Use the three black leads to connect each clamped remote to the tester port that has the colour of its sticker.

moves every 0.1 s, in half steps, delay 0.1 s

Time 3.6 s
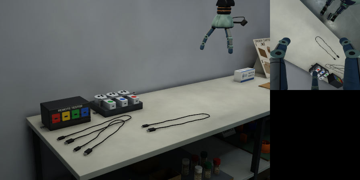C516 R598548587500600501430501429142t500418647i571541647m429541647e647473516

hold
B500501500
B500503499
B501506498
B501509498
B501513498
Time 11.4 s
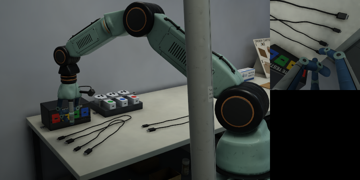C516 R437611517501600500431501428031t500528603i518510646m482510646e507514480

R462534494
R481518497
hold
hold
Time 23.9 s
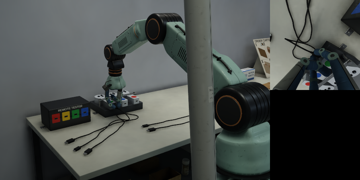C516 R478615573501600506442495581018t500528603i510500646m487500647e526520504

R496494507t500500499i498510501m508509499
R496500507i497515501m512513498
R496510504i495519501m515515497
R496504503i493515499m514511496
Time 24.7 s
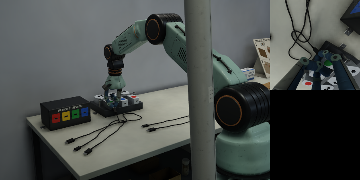C516 R478615573500600506442495581021t500528603i509513648m496511646e526520504

R498502504m491490502
R498500504m487485502
Ri492501497m487486502
Ri495500498m499500500
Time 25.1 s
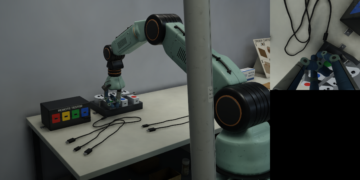C516 R478615573500600506442495581020t500528603i505511647m487499647e525521504

Ri496498498m505507499
R500500500i496499498m506508499
Rm504505500
hold
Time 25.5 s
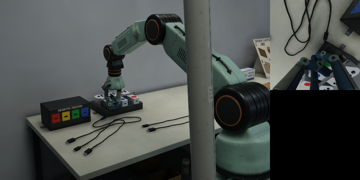C516 R478615573500600506442495581016t500528603i503509645m490503647e525521504

hold
hold
Ri512507500m492506500
Ri511506499m492506499
Rt500500499i511506499
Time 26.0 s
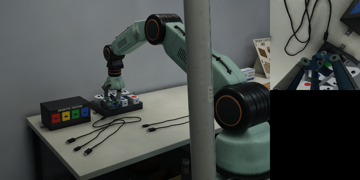C516 R478615573500600506442495581021t500528603i507511645m488507647e525521504

Ri510507498
Ri511509499m498501500
Ri511510500
Ri506509503
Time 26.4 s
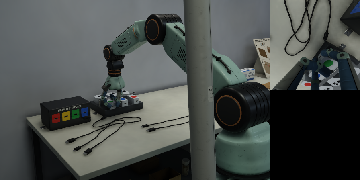C516 R478615573500600506442495581034t500528602i520518643m482510646e525521504

Rt500500501i494502504
Ri492496503
Ri488489500
Ri485485497
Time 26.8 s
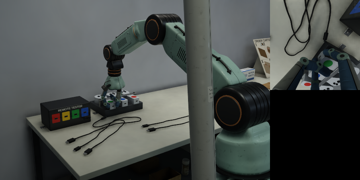C516 R477615573500600506442495581037t500528603i521522648m482510646e525521504

Ri483485493
R503498499i483488491
R506484492i501499499
R511470483500502500500i511505504
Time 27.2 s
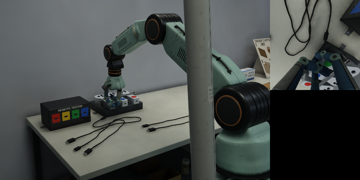C516 R478615573500600506442495581020t500528603i502505641m482510646e526520504

R512462477500512500500i514506505
R506464474498526499500i510503503
R496478482496542500500
R484494492496552500500
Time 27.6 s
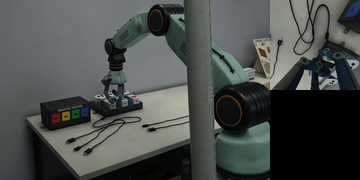C516 R480607568501600506454495589029t500528603i516510646m482510646e528513500

R479510498496554500500i502500501
R472516502496556503500
R469522504496556503500
R466526505497554501500
